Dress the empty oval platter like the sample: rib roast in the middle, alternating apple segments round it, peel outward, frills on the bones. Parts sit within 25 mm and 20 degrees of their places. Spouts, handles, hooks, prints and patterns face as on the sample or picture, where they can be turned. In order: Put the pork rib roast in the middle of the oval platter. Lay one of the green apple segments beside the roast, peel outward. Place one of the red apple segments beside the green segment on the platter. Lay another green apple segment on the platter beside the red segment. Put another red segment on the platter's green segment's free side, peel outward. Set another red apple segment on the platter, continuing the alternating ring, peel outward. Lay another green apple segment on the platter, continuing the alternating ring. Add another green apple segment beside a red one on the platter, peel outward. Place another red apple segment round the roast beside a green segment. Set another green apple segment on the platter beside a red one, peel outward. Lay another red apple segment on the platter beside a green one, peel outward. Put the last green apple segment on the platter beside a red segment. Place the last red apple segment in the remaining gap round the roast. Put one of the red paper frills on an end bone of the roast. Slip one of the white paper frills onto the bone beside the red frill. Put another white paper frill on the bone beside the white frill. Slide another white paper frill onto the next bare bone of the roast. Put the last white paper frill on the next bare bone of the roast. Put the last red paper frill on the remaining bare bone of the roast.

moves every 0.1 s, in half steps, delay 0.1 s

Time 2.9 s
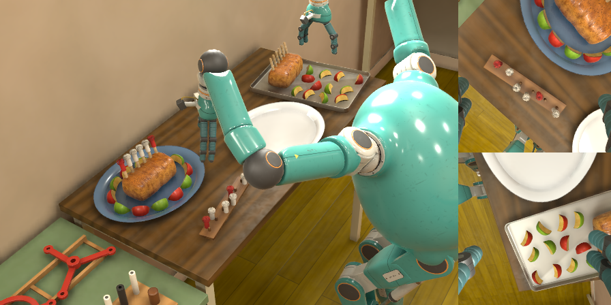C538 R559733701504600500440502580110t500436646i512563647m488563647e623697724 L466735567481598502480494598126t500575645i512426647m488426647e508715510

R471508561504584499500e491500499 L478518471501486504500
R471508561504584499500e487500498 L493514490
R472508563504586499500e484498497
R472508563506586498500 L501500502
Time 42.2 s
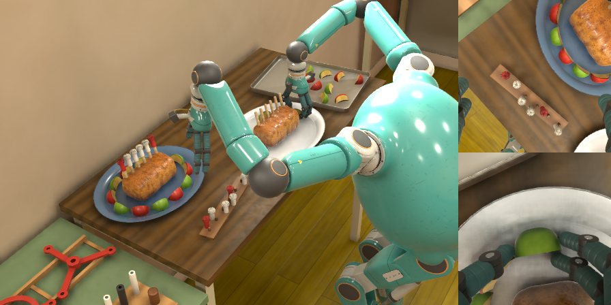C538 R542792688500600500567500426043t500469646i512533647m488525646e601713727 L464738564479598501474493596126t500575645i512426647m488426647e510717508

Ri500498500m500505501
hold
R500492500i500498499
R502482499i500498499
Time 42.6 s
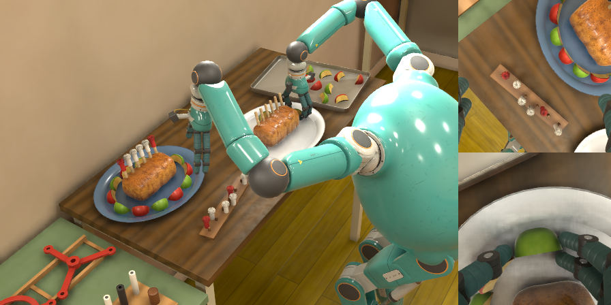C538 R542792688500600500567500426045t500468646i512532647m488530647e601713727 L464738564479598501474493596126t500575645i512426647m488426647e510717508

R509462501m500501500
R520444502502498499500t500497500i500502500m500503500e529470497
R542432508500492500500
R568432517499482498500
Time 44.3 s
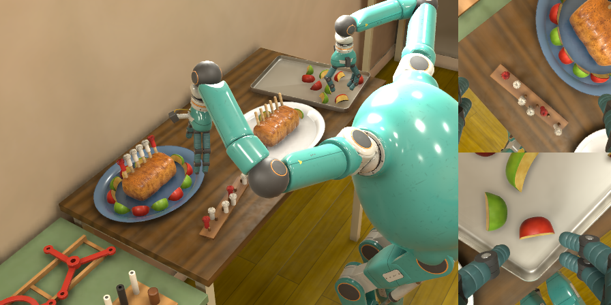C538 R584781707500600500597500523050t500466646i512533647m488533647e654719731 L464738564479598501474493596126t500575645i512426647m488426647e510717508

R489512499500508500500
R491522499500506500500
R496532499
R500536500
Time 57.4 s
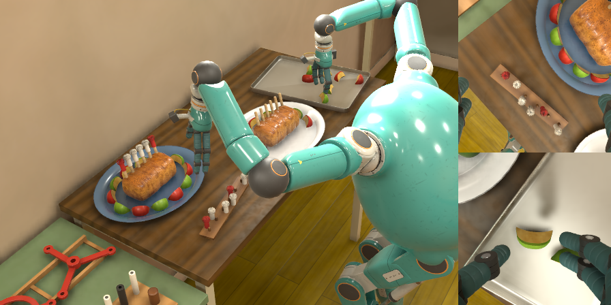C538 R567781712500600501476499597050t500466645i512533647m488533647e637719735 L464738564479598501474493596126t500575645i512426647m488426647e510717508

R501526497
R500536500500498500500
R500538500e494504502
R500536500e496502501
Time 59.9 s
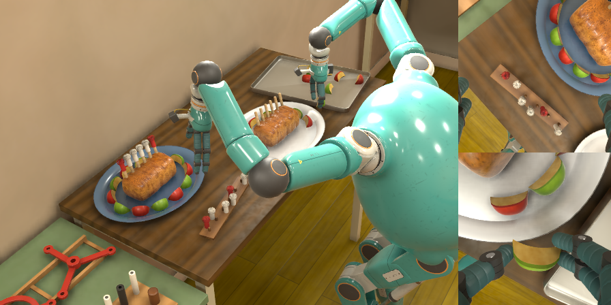C538 R558779678501600500499500600040t500471645i512525646m488530647e606710728 L464738564479598501474494596126t500575645i512426647m488426647e510717508

R456534411500520500500t500505499i500499500e395500453
R458544440498510501500t500504499e422512464
R470548472t500505499
R485542492m500492498
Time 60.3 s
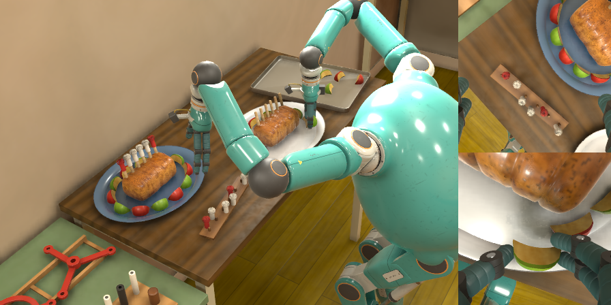C538 R549786660501600500512500599039t500471645i512524646m488530647e588712720 L464738563479598501474494596126t500575645i512426647m488426647e510717508

R496530499
R498516501t500503499i500501500m500495499
R499506503t500501500i500501500m500499500
R501504502t500499500m500501500
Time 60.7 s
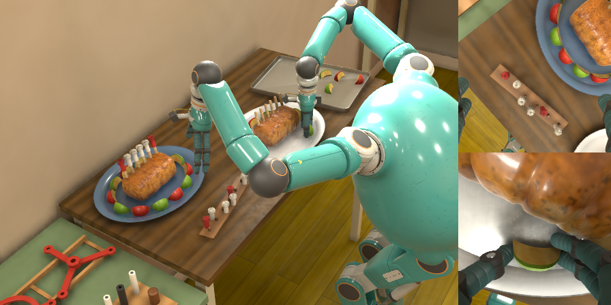C538 R548792660500600500512500599039t500471645i512524646m488530647e587715720 L464738564479598501474493596126t500575645i512426647m488426647e510717508

Rt500498500i500502500m500502500
Rt500498500i500502500m500502500
Ri500502500m500502500
hold
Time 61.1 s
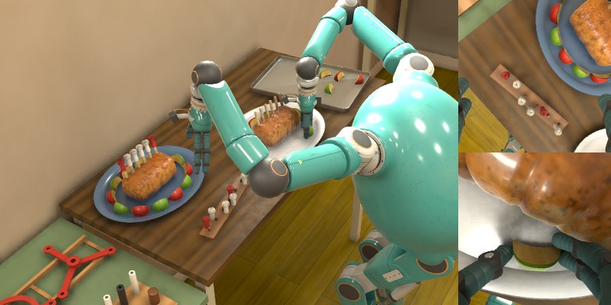C538 R548792660500600500512500599044t500469646i512527646m488533647e587715720 L464738564479598501474493596126t500575645i512426647m488426647e510717508

hold
R500494500i500501500
R500486500i500503500m500498500
R506466505
R514448510t500497500i500505501m500500499
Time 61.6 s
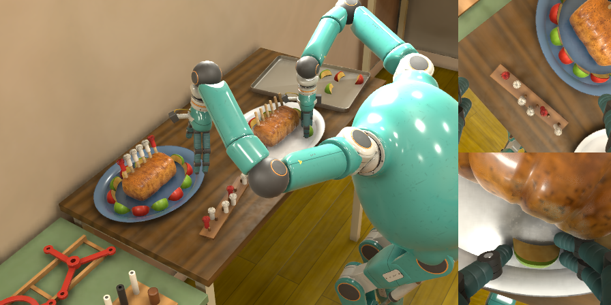C538 R548790660500600500512500599045t500469646i512528646m488533647e588713720 L464738564479598501474493596126t500575645i512426647m488426647e510717508

R528436529500502500500
R540434548m500501500e577470526
R550446574500506500500e604482537
R557460595500510500500e619502540
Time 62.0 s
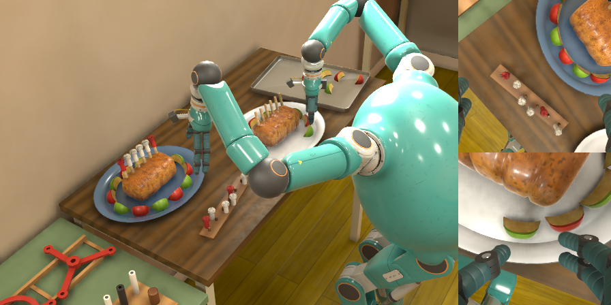C538 R554777668499600500513500599049t500466646i512532647m488533647e605708726 L464738564479598501474493596126t500575645i512426647m488426647e510717508

R557476610499514498500e627516538
R550488614501516497500e620522528
R546500615501518497500e610528518
R544506614500520500500e603530508
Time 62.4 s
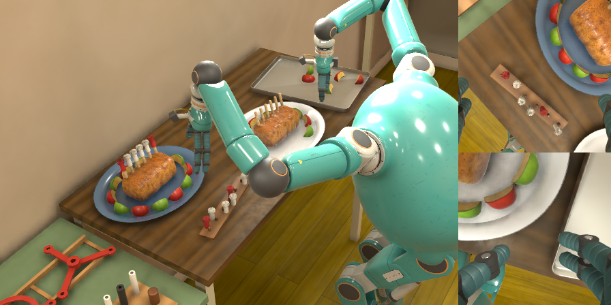C538 R566772692500600499524501597050t500466646i512532647m488533647e631713733 L464738564479598501474493596126t500575645i512426647m488426647e510717508

R541512617500520500500
R538516614502518499500
R530522602502516499500
R523526581502516499500
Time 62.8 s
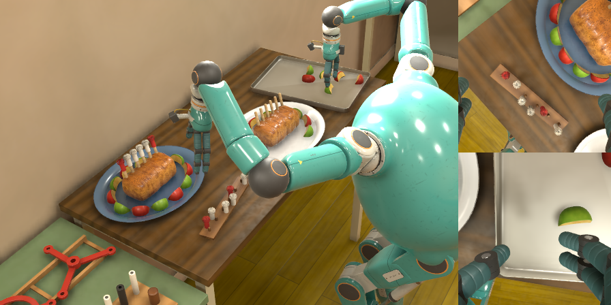C538 R575775717500600499538501593050t500466646i512532647m488533647e649719733 L464738564479598501474493596126t500575645i512426647m488426647e510717508

R514526550502512499500
R505524524502506499500
R502516508
hold
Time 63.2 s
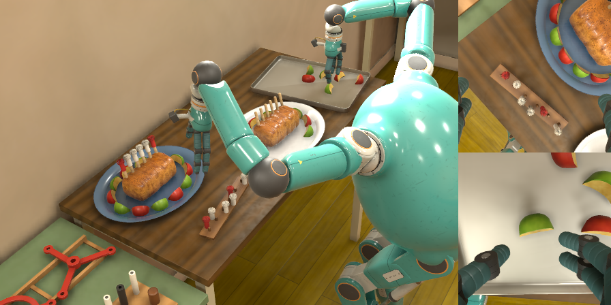C538 R578781727500600500544500590050t500466646i512532647m488533647e651720732 L464738564479598501474493596126t500575645i512426647m488426647e510717508

hold
hold
R497504499
R495512497501498502500
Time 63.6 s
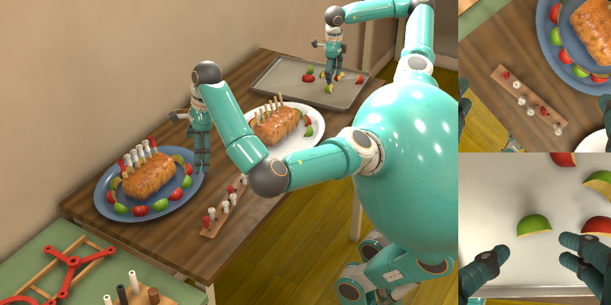C538 R578781727500600500544500590050t500466646i512532647m488533647e651720732 L464738564479598501474493596126t500575645i512426647m488426647e510717508

R497526499
R500536500
R500540500
R499538498
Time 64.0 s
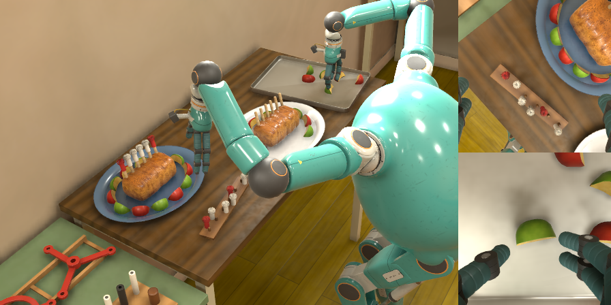C538 R578788726500600500543500590050t500466646i512532647m488533647e651721733 L464738564479598501474493596126t500575645i512426647m488426647e510717508

R500528500
R500518500t500504500i500495500m500495500
R500510500t500512500i500487500m500488500
Rt500512500m500488500
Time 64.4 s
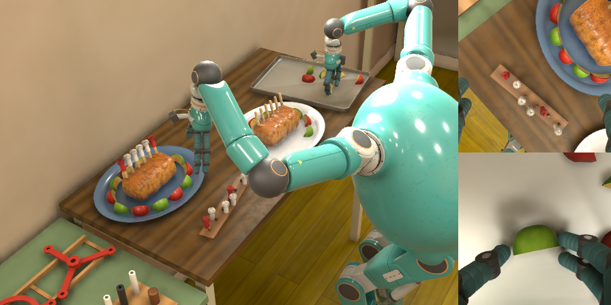C538 R578793726500600500543500590042t500469646i512529647m488528647e650722733 L464738564479598501474493596126t500575645i512426647m488426647e510717508

R500502500t500502499i500498499m500500499
Rt500504498i500496498m500502499
Rt500505498i500494498m500502499
Rt500508498i500492498m500497499
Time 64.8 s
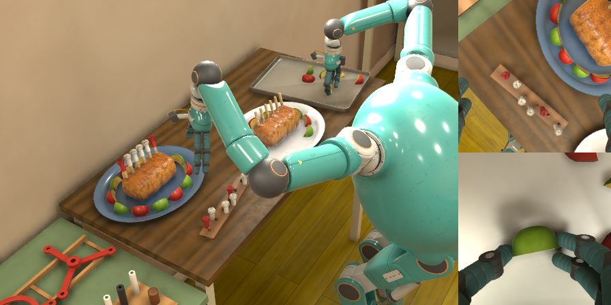C538 R578793726500600500543500590040t500470645i512529647m488525646e650722733 L464738564479598501474493596126t500575645i512426647m488426647e510717508

hold
R501498502
R501490502
R500474500
R497454497
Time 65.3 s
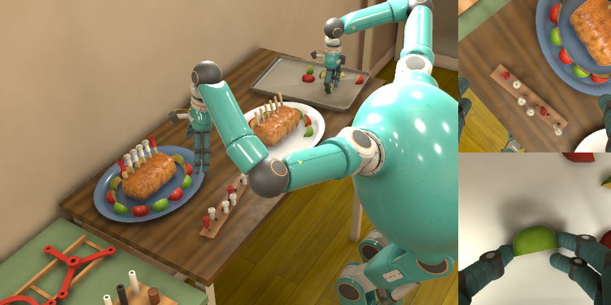C538 R578790726500600500543500590038t500471645i512530647m488523645e651722733 L464738564479598501474493596126t500575645i512426647m488426647e510717508

R485432492
R469420482e469478501
R439426467e432468504
R411440450499500498500e401468506
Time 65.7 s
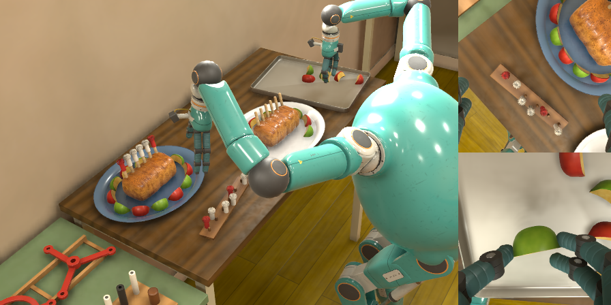C538 R571775722499600500543500590038t500471645i512530647m488523645e644717733 L464738564479598501474493596126t500575645i512426647m488426647e510717508

R396460440e382468499
R392474435
R391484433500502500500
R391492431 L500500500
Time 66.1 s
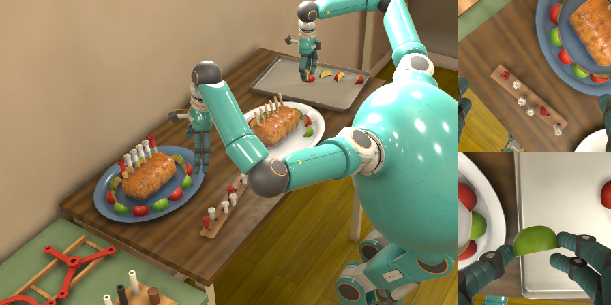C538 R547768709501600500544500590038t500471645i512530647m488523645e617712731 L464738564479598501474494596126t500575645i512426647m488426647e510717508

R392498429
R393502426e387492453
R393506424501502502500e390496444
R397510425e397502438
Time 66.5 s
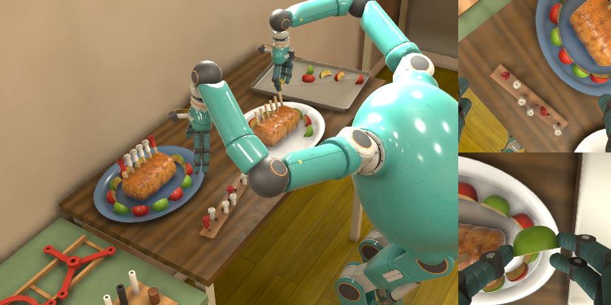C538 R524768693501600500545500589038t500471645i512530647m488523645e592711721 L464738564479598501474494596126t500575645i512426647m488426647e510717508

R400518422e401510430
R405524418e407516424
R415536415e416526424
R428548416e427532426
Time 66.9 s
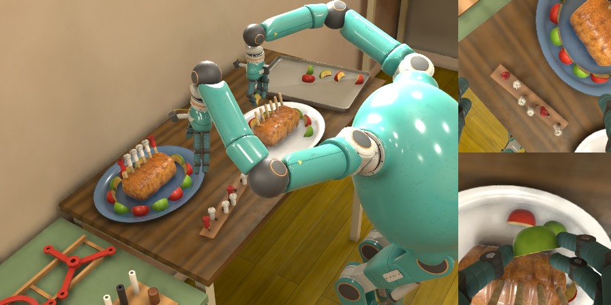C538 R503773676501600500545500589038t500471645i512530647m488523645e571714705 L464738564479598501474494596126t500575645i512426647m488426647e510717508

R452562427e449532445
R478570444
R496564466499502503500
R502550485
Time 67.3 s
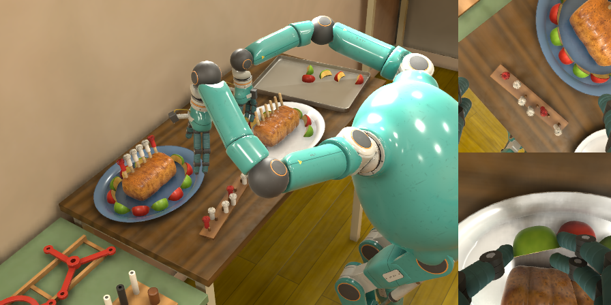C538 R496787663500600500545500589038t500471645i512530647m488523645e562721696 L464738564479598501474494596126t500575645i512426647m488426647e510717508

R503534497
R502518499t500505499i500493499
R500506500t500502500i500498500
R500504500t500499500i500501500m500501500
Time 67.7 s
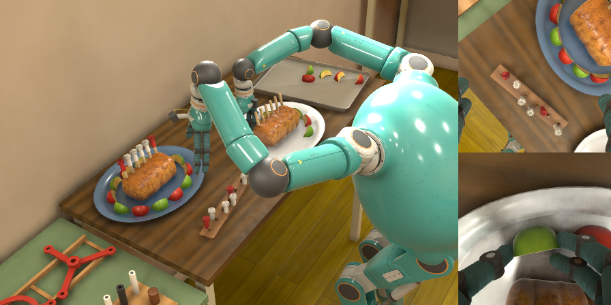C538 R497792663500600500546500589038t500471645i512530647m488523645e562724697 L464738564479598501474493596126t500575645i512426647m488426647e510717508

Rt500498500i500502500m500502500
Rt500498500i500502500m500503500
hold
hold
R500492500
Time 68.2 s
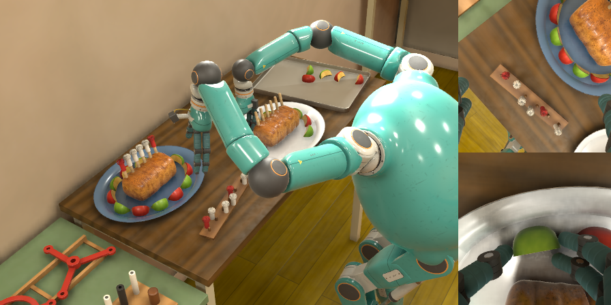C538 R497792663500600500546500589043t500469646i512532647m488525645e562724697 L464738564479598501474493596126t500575645i512426647m488426647e510717508

R501482502i500499500m500504501
R499460509
R498442521t500497500i500501499m500506501
R513432548m500505500
